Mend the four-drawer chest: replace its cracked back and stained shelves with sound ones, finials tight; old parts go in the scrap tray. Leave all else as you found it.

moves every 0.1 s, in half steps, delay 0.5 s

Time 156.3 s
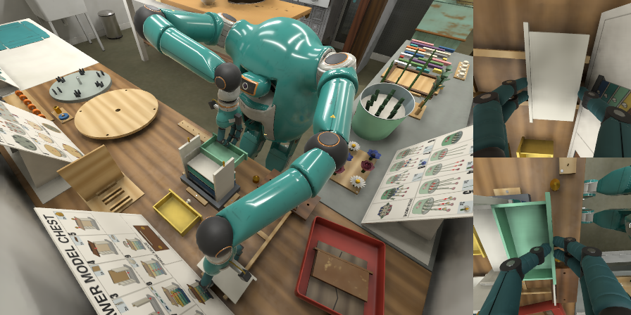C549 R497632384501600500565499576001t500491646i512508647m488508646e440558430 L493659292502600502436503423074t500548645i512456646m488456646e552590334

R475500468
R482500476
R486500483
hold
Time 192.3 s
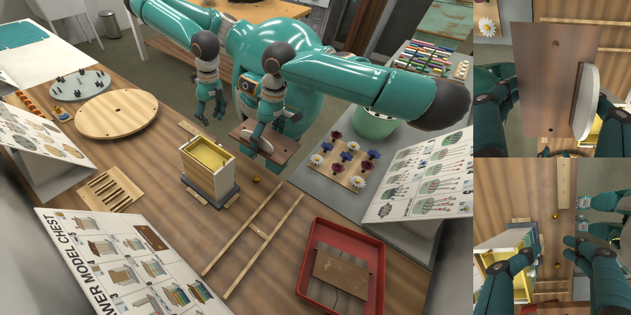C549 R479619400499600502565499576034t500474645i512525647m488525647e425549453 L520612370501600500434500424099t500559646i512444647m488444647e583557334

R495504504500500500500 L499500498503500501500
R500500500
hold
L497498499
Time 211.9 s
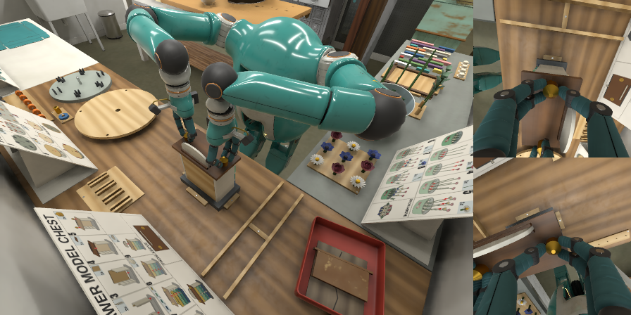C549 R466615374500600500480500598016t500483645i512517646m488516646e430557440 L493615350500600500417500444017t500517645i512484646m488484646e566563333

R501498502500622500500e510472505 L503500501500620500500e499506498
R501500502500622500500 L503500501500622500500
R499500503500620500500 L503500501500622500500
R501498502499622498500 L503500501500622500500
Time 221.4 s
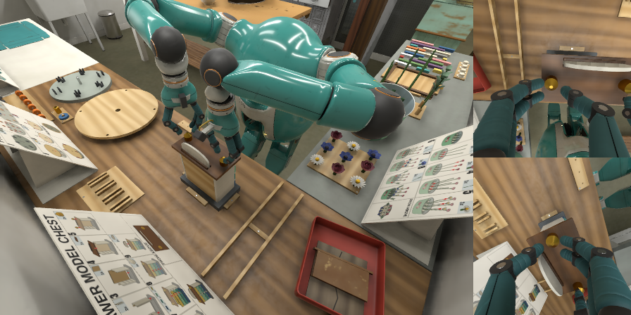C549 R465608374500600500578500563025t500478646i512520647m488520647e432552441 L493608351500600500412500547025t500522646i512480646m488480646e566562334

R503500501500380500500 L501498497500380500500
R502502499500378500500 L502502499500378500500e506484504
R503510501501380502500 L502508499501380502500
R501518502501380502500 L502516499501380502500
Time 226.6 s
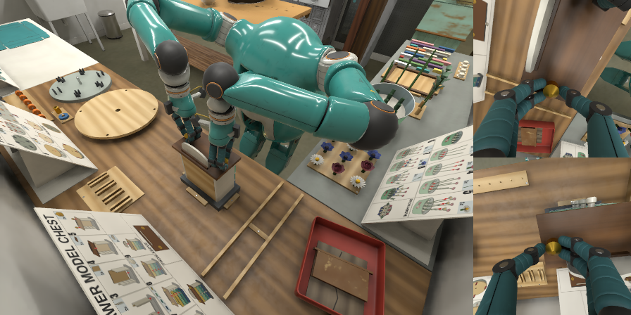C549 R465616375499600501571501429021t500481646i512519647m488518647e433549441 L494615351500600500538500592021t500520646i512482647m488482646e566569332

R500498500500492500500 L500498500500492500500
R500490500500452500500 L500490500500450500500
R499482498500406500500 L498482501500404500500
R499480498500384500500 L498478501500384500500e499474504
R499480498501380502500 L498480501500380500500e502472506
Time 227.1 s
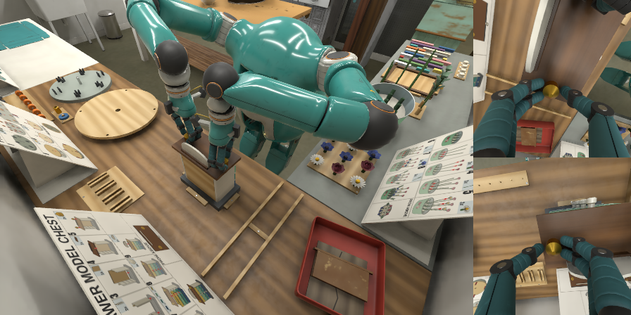C549 R466616375499600501571501430025t500479646i512521647m488520646e433549441 L494615351500600500538500592025t500521646i512480647m488480646e566569332

R499478498501380502500 L499478498501378502500e504474505
R502478499500380500500 L499478498501380502500e502476506
R502490499500380500500 L499490498502380499500e502478506
R501496497501378502500 L497494499500378500500
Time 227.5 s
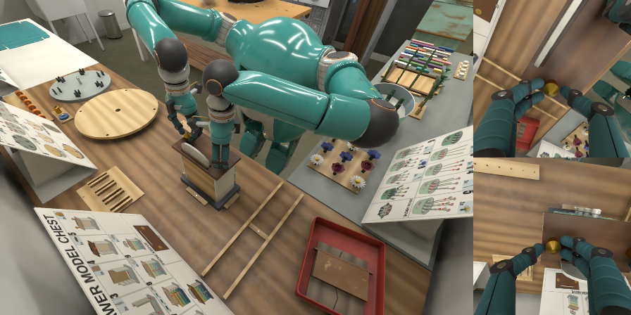C549 R466613375500600500595500469025t500479646i512521647m488520646e432551441 L494613351500600500492500600025t500521646i512479647m488480646e566565333

R501500497501378502500 L499498498500378500500
R502502499501378502500 L501502497500380500500
R502500499500378500500 L499500498500380500500
R503500501500378500500 L499500498502378499500
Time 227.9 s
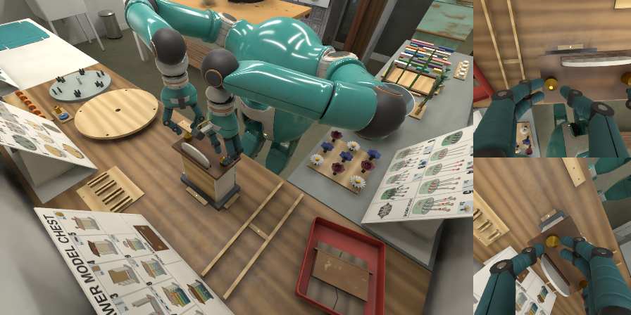C549 R466609374500600500584500554025t500479646i512521647m488520646e431554441 L494609351500600500417500556025t500521646i512479647m488480646e566560334

R501500502501380502500e499510496 L501500497501378502500e506480504
R503502501501380502500 L502500499500378500500
R503508501500378500500 L503508501500380500500
R501518502500378500500 L502518499500380500500
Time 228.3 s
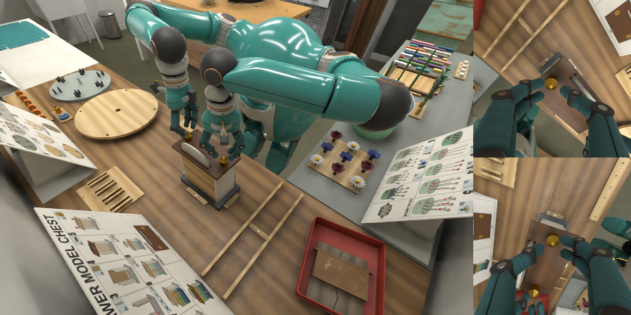C549 R466608374499600500509500600025t500479646i512521647m488520646e430558439 L493608350500600500404500471025t500521646i512479647m488480646e567557335

R499522503500380500500 L502522499500378500500
R501522502501378502500 L502522499503378501500e504488505
R501522502501378502500 L501520502501380502500
R501518502500386500500 L503518501500388500500
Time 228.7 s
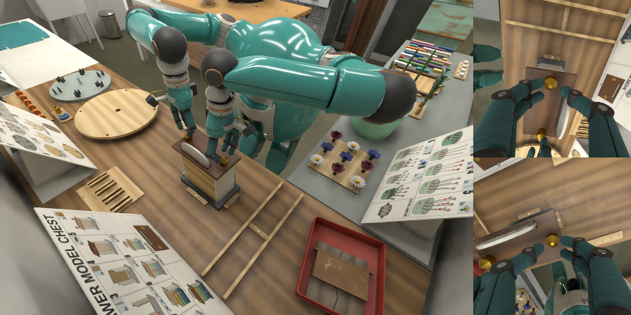C549 R467609374500600500421500561025t500479646i512521647m488520646e430561438 L494609350500600500474500403025t500521646i512479647m488480646e567554336

R498516501500428500500 L501516502502428499500
R498506501500474500500 L500504500500472500500
R500500500
hold
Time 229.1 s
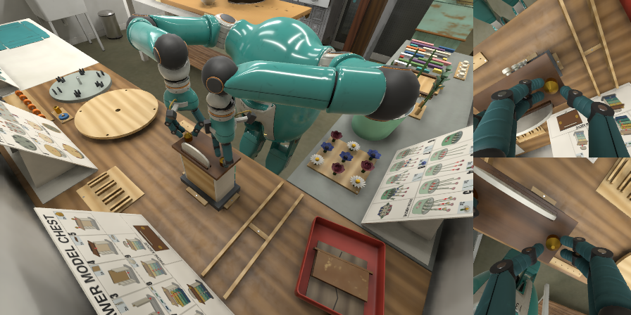C549 R466613375499600500401499487025t500479646i512521647m488520646e429566438 L494613350499600500550500413025t500521646i512479647m488480646e568551337

Rt500505499i500495499m500496500 Lt500495500i500505500m500504500
Rt500506499i500494499m500495500 Lt500494500i500506500m500505500
Rt500505500i500494500 Lt500494500i500506500
Rt500499500i500500499m500495500 Lt500499500i500502500m500501500
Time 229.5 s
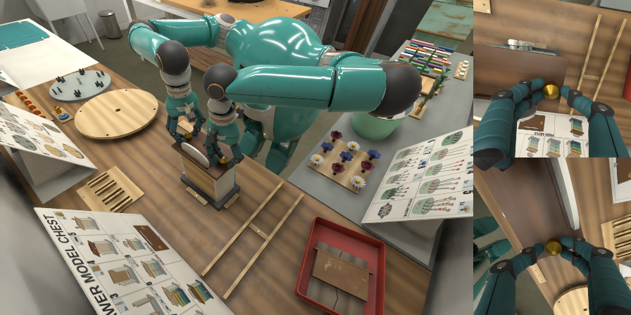C549 R466616375500600500415500447025t500479646i512521647m488520646e428569438 L494615350500600500582500443025t500521646i512479647m488480646e568551337

Rt500502499i500498499m500499499 Lt500496498i500503498m500503499
Rt500506498i500495498m500497499 Lt500492496i500506497m500505498
Rt500508497i500494498m500496498 Lt500490496i500507497m500507498
Rt500506498i500495499m500496499
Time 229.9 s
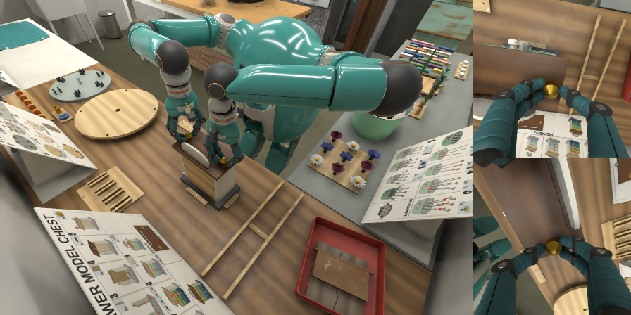C549 R466616375500600500415500447018t500482646i512518647m488517647e428569438 L494615350500600500582500443018t500518646i512483647m488482647e568551337

Lm500507498
Ri500494498
R500498500500508500500t500506498m500495498 L500500500500508500500
R502498499500550500500 L497500499500550500500
R501500497500594500500 L497500499500596500500
R501500497500616500500 L497500499500616500500
R499498498499622498500t500507497i500494498e501482502 L499500498500620500500e498512494
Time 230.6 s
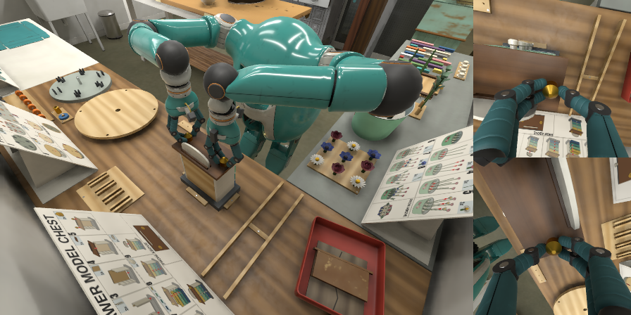C549 R466616375500600500415500447017t500483645i512518647m488516647e428569438 L494615350500600500582500442016t500517645i512484647m488483647e568551337

R499498498499622498500t500508497i500493498m500495498 L498500501500622500500
R497500499500620500500 L498500501498622501500
R497498497498622501500 L498500501498622501500
R497498499500622500500 L498500501499622498500
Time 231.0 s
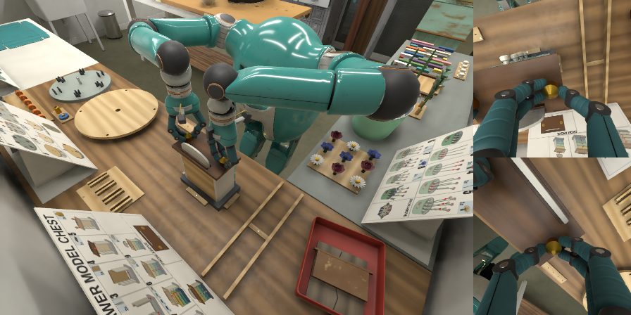C549 R467616375499600501400499501017t500483645i512517646m488516646e429567438 L494615350500600500537500407016t500517645i512484647m488483647e568554336

R498500501499622498500 L499500503499622498500e495512497
R498500501499622498500 L499500503500620500500
R498498501500620500500 L501500502500620500500
R498500501500620500500 L501500502500620500500
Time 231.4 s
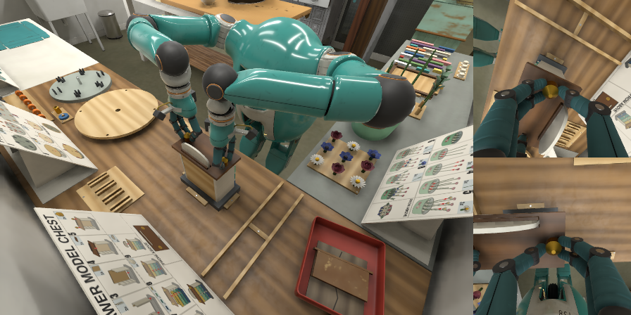C549 R466616374499600500439500579016t500483645i512517646m488516646e429564438 L493615350499600500451500413016t500517645i512484647m488483647e568557335

R498500501500620500500 L503500501498620501500e501510497
R499498503500622500500 L501500502498622501500
R499498503499622498500 L503500501500622500500
R499500503499620498500e504476507 L503500501500622500500
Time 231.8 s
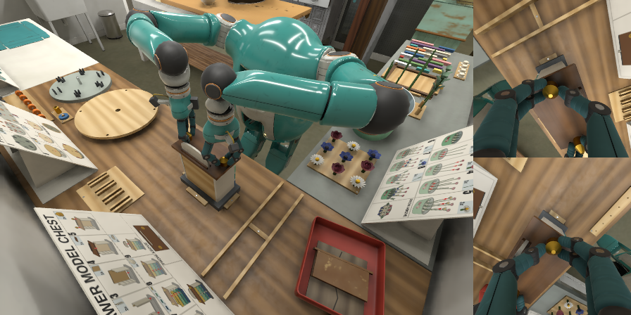C549 R466616374500600500524500597016t500483645i512517646m488516646e429561439 L493615350500600500401500485016t500517645i512484647m488483647e566561334

R499500503500622500500 L503500501500622500500
R501500504500622500500 L503500501500622500500
R501500504499620498500 L502502499500620500500e499508498
R501500502499612498500t500506498i500495499m500496499 L502500499500612500500t500493498i500505499m500505498
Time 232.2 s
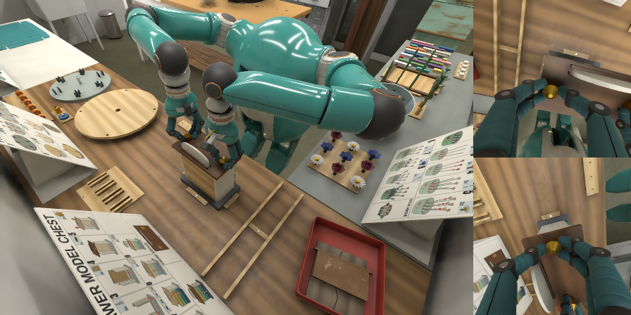C549 R466616374500600500591500542016t500483645i512517646m488516646e430558440 L493615351500600500426500568016t500517645i512484646m488483647e566564333

R501500502500572500500t500502500i500498500m500499500 L502500499500570500500t500498499i500502499m500502499
Rt500499500i500501500m500501500 L500500500500528500500t500501500i500499500m500499500
R500500500500504500500t500498500i500502500m500502500 Lt500502500i500498500m500498500
R500500500t500498500i500502500m500502500 Lt500503500i500497500m500497500
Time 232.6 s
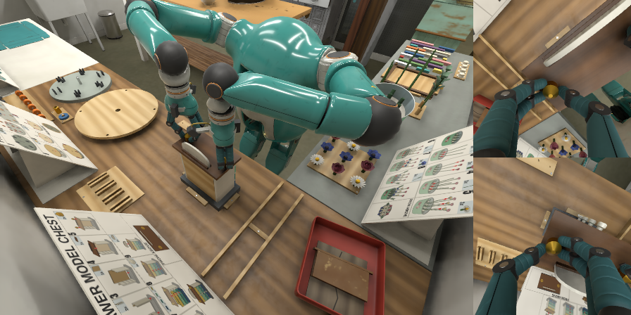C549 R465616375500600500584500446016t500483645i512517646m488516646e431553441 L494615351500600500517500599016t500517645i512484646m488483647e566566333

Li500497500m500497500
Lm500498500
Lt500501500
hold
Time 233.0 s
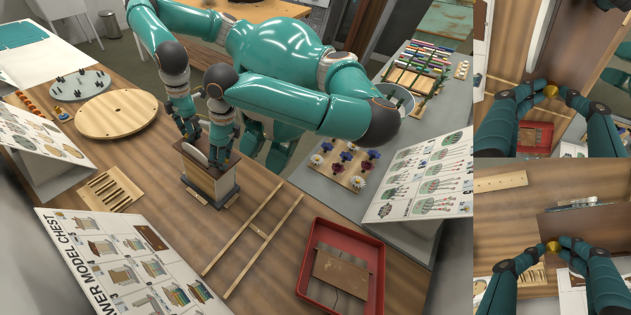C549 R465616375500600500570500429020t500481645i512519647m488518646e432552441 L494615351500600501538500592020t500519646i512482647m488482647e566567332

hold
R500498500500492500500 L500498500500492500500
R500490500500450500500 L500492500500450500500
R499482498500406500500 L500484500500404500500
R499478498501384502500 L498478501500384500500
R499480498501380502500t500499500m500501500 L497478499500380500500e500472506
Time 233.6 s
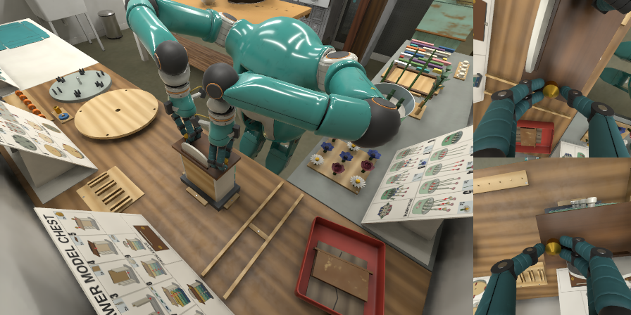C549 R466616375500600500571500429022t500480645i512520647m488519646e432552441 L494615351500600500538500592025t500521646i512480647m488479647e566567332

R501480497501378502500 L497478499500378500500e500470506
R501480497500378500500t500499500 L497480499500380500500e500474506
R501488497500378500500t500499500m500501500 L499486498500378500500
R500494500501380502500 L499494498500378500500
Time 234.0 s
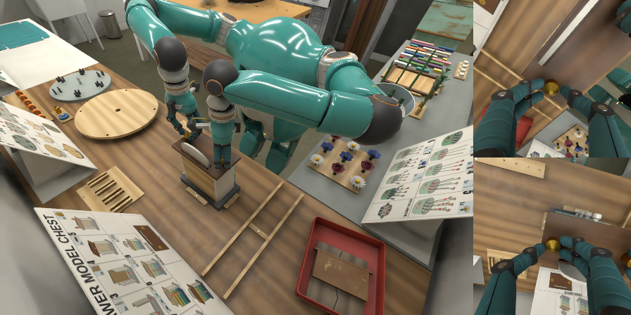C549 R465612375499600500600501490022t500480645i512520647m488519646e431553441 L494612351500600500470500596025t500521646i512480647m488479647e566564333

R502500499501378502500m500501500 L499500498500378500500
R502500499501378502500 L499500498500378500500
R502500499501378502500 L499500498501378502500e504480507
R502502499500378500500i500501500 L502500499501380502500
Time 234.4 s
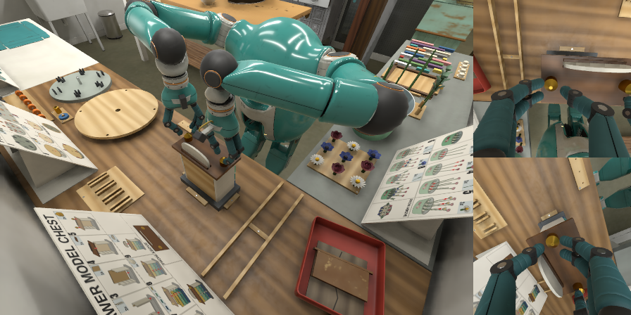C549 R466609374500600500577500564023t500479646i512520647m488519646e430556440 L493608350500600500412500547025t500521646i512480647m488479647e566559334

R502500499500378500500 L502498499500380500500
R501504502501380502500 L502504499502378499500
R501508502501380502500 L500510500502380499500e504484505
R501518502501378502500 L502516499500378500500
